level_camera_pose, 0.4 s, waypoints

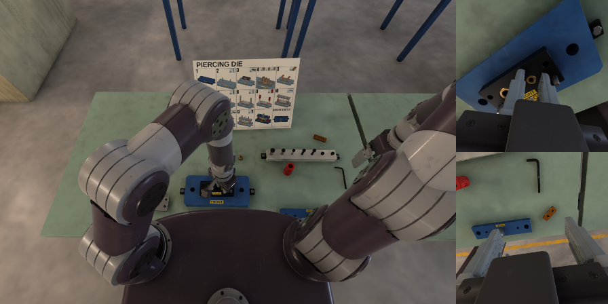R 443 620 305, 0 100 0, 100 0 1, 94. L -19 801 295, 0 100 -1, 70 0 -71, 23. Base. Head -1 61. Camera 1719, 0 88 48, 100 0 0
R611655326500600500600500501094 L495700324500600499570500429023 B500500500 E500500

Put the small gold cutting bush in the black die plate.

R593657332500600500600500506053 L493687328500600499570500428023
